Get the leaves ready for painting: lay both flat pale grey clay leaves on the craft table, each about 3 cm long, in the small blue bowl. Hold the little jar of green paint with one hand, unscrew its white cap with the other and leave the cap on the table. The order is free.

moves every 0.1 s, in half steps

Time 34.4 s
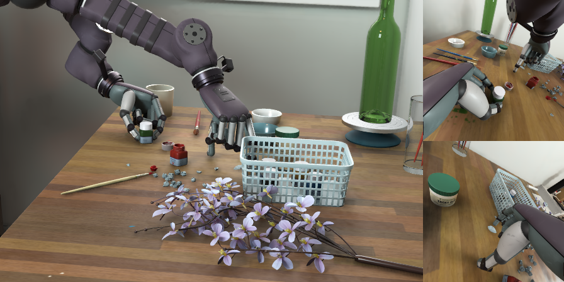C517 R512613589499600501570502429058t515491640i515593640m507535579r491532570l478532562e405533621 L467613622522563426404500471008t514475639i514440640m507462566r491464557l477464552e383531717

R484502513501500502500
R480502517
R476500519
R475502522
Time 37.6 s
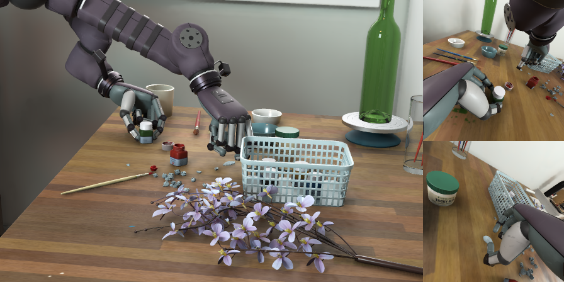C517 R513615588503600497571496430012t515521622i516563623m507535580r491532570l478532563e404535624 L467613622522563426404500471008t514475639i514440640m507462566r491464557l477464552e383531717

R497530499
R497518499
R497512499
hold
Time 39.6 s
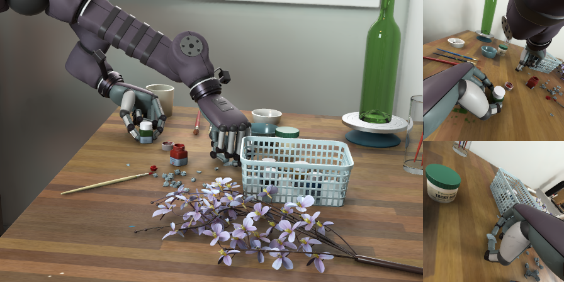C517 R513618588503600497571496430002t516527621i517553623m507535573r491533563l478533558e405537623 L467613622522563426404500471008t514475639i514440640m507462566r491464557l477464552e383531717

R497482499t500502499i501496498m500501497r500501498
R498476501l500501498
R498468501
R497454499t499502499
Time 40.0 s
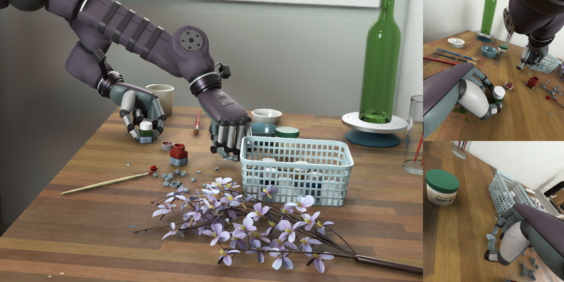C517 R513615588503600497571496430002t516527621i517553623m507536570r491534562l478534555e404535623 L467613622522563426404500471008t514475639i514440640m507462566r491464557l477464552e383531717

R497442499e498474501
R497452499
hold
hold
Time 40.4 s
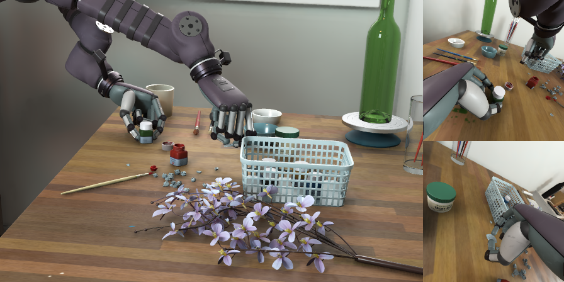C517 R513608588503600497571496430002t516527622i517553623m507536570r491534562l478534555e404531624 L467613622522563426404500471008t514475639i514440640m507462566r491464557l477464552e383531717

hold
hold
R499480503500498500500
R501464506497494499500
R509452522495484498500
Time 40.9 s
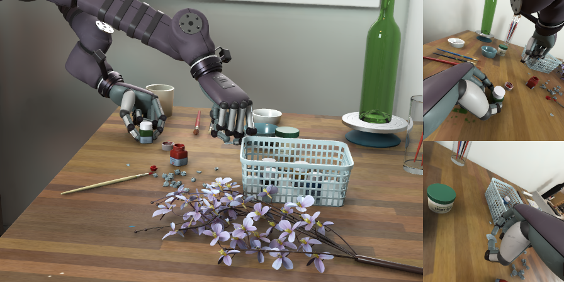C517 R513606588503600497572495431002t516527622i517553623m507536570r491534562l478534555e403529624 L467613622522563426404500471008t514475639i514440640m507462566r491464557l477464552e383531718

R517454541491472496500
R526464559487462493500
R531476569486458491500
R533488573486458491500
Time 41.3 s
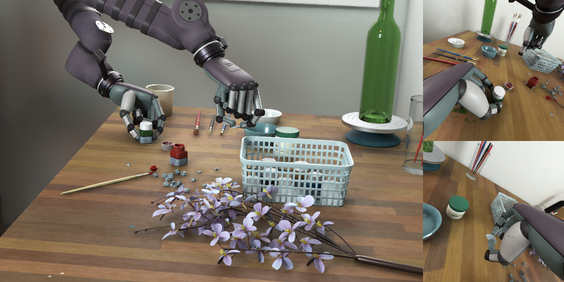C517 R517600595507599492583489445002t516527622i517553623m507536570r491534562l478534555e402527627 L467613622522563426404500471008t514475639i514440640m507462566r491464557l477464552e383531717

R534492575486458491500 Lt503470489i505528487
R534496575486456491500
R533496573487456489500
R533498573489456488500
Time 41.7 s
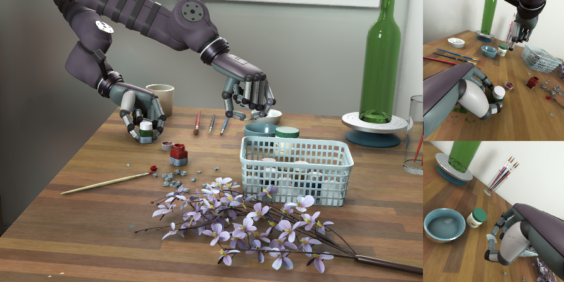C517 R524599607514598486593482467002t516527622i517553623m507536570r491534562l478534555e401529629 L467613622522563426404500471008t514475639i514440640m507462566r491464557l477464552e383531717

R533500573491456487500
R535500572491456487500
R534502570491456487500
R534504570493456486500
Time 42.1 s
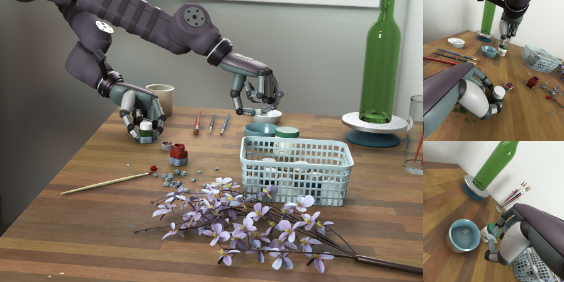C517 R530599619524596485596474492002t516527622i517553623m507536570r491534562l478534555e401531629 L467613622522563426404500471008t514475639i514440640m507462566r491464557l477464552e383531718

R531510569494456485500
R530524563494456483500
R527536556494458485500
R518546540495466487500
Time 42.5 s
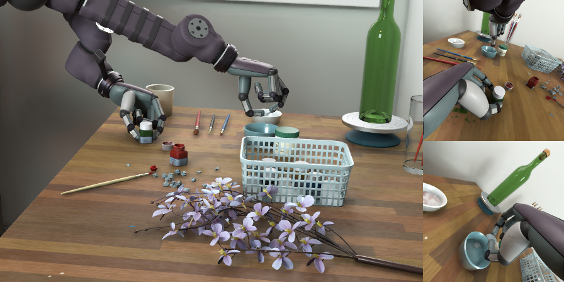C517 R536602630535593489593467516002t516527622i517553623m507536570r491534562l478534555e403536626 L467613622522563426404500471008t514475639i514440640m507462566r491464557l477464552e383531718

R510546524500476491500
R503544510
R498536505501494497500i500497499
R497522499t500501500i500499500
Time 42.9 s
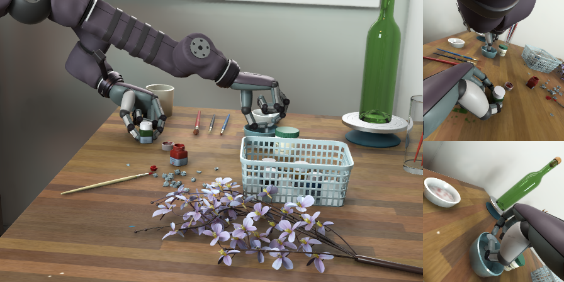C517 R538610633540591492589464526002t516528622i517553623m507536570r491534562l478534555e405542623 L467613622522563426404500471008t514475639i514440640m507462566r491464557l477464552e383531718

R496510502t500499500i500501500
Rt500496501i500503500
Rt500495500i500504500
Rt500498500
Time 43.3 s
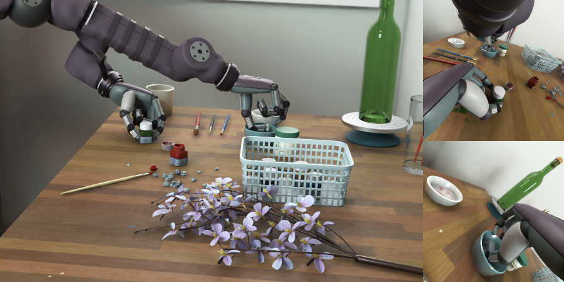C517 R538611633540591492589463526006t516524622i517555622m507536570r491534562l478534555e405543623 L467613622522563426404500471008t514475639i514440640m507462566r491464557l477464552e383531717

R496502497i500503501
hold
hold
Ri499502501
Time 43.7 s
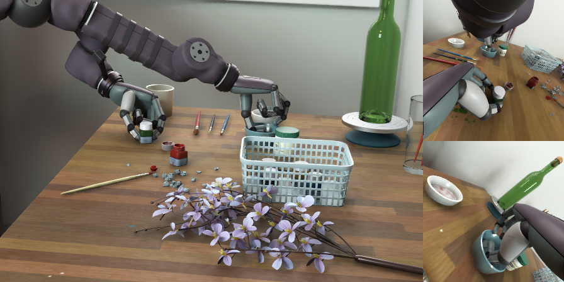C517 R538611633540591492589463526007t516524622i517557622m507536570r491534562l478534555e405543623 L467613622522563426404500471008t514475639i514440640m507462566r491464557l477464552e383531717

hold
hold
R496482497i499502502
R495462496500498500500
R489434492501492502500
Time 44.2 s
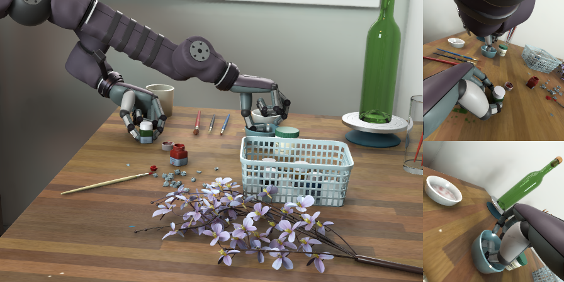C517 R538610633540591492589463526008t516525622i516559624m507536570r491534562l478534555e405541623 L467613622522563426404500471008t514475639i514440640m507462566r491464557l477464552e383531718

R475416490503482505500t499495499i499506499m500499504r500499503l500499503
R451418487503470510500t499494500m500499507r500498506l500498505
R424434488504462512500m500500507r500499506l500499505
R402456490503456514500t500498500i500501500m500500505r500499505l500499504
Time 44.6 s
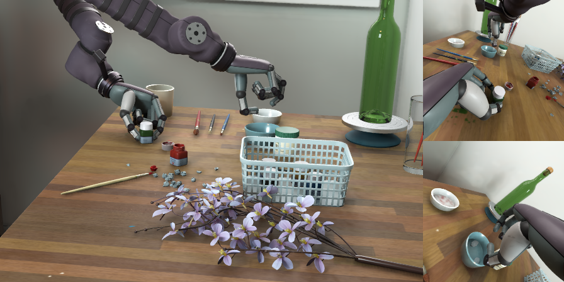C517 R532598630537593498587467537016t515519622i515565623m507535577r491532567l478532560e405519613 L467613622522563426404500471008t514474639i514440640m507462566r491464557l477464552e383531718

R390472492503452514500
R386484489503452514500m500500502
R385490487503452514500r500500501l500500501
R386494484500452513500
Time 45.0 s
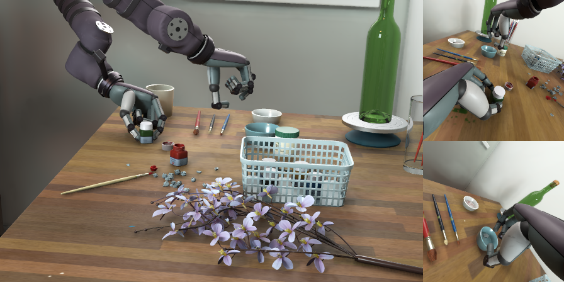C517 R514596629529595507577472557016t515519621i515565623m507535580r491532570l478531562e403503587 L467613622522563426404500471008t514474639i514440640m507462566r491464557l477464552e383531718

R387498482498454514500
R389498481498454514500
R388500479498454514500
R388502479498454514500e473530383
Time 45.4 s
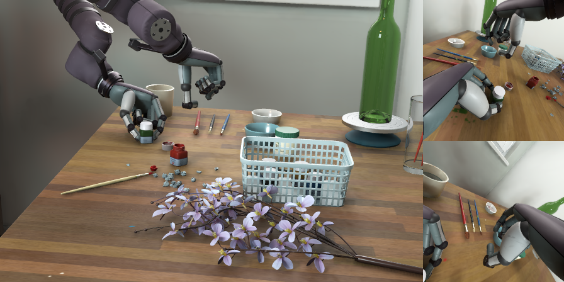C517 R496596627520597512562478575016t515519621i515565623m507535580r491532570l478532563e398502563 L467613622522563426404500471008t514474639i514440640m507462566r491464557l477464552e383531718

R388504479497454515500
R389504481495454516500
R392504482494454514500
R406504483495460512500
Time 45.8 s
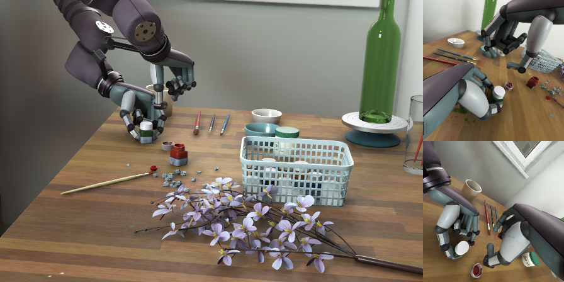C517 R478597624510599513542484589016t515519621i515565623m507535580r491532570l478532563e393505549 L467613622522563426404500471008t514474639i514440640m507462566r491464557l477464552e383531717

R426504487496470509500
R452504491497482508500
R475502495
hold
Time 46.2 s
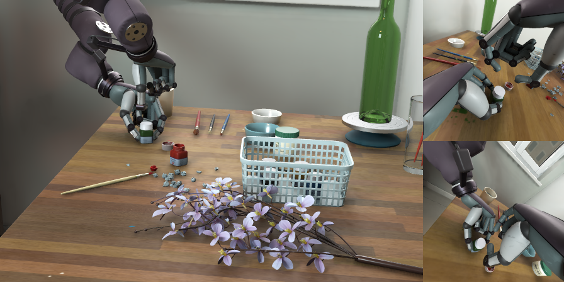C517 R469597622505599512530487594016t515519621i515565623m507535580r491532570l478532563e391506544 L467613622522563426404500471008t514474639i514440640m507462566r491464557l477464552e383531717

hold
hold
hold
hold
R498512501
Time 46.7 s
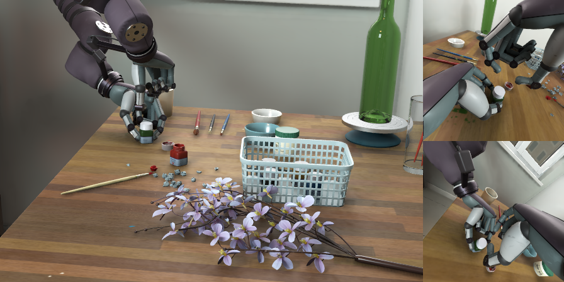C517 R468597622504599512530488595016t515519621i515565623m507535580r491532570l478532563e391506544 L467613622522563426404500471008t514474639i514440640m507462566r491464557l477464552e383531717

R498526501
R496542502
R496550502
R496548502
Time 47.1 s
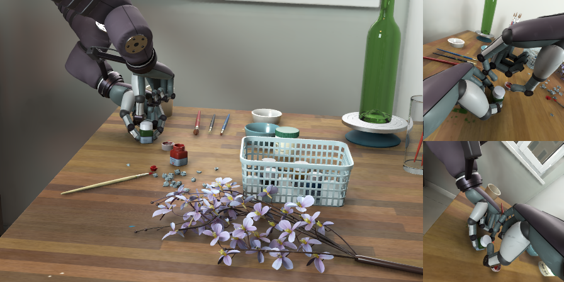C517 R468604622503599512530488595016t515519621i515565623m507535580r491532570l478532563e393509544 L467613622522563426404500471008t514474639i514440640m507462566r491464557l477464552e383531717

R498542501
R498534501
R498524501
R498514501
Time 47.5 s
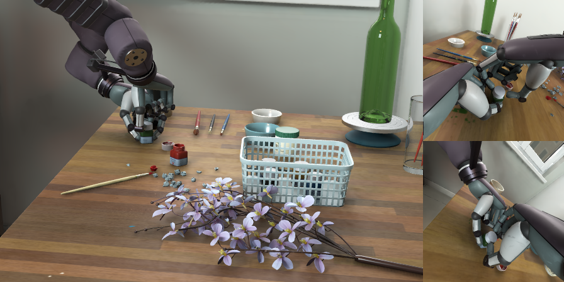C517 R468609622504599512530487594016t515519621i515565623m507535580r491532570l478532563e394513545 L467613622522563426404500471008t514474639i514440640m507462566r491464557l477464552e383531718

hold
hold
hold
hold
R496502502498486501500t500502500i500498499
